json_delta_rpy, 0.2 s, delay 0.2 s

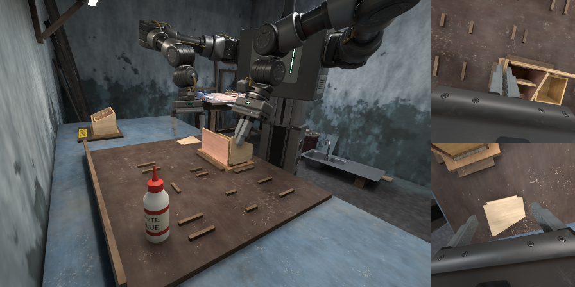R 430 -183 58, 8 20 -98, 94 -35 0, 104. L 503 88 106, 40 -12 -91, -29 -96 0, 5. Base. Camera 990 380 292, -75 -57 -33, -62 78 5

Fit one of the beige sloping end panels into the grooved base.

{"left": {"position": {"x": -0.8, "y": -0.4, "z": 0.3}, "grip": 0.00}}
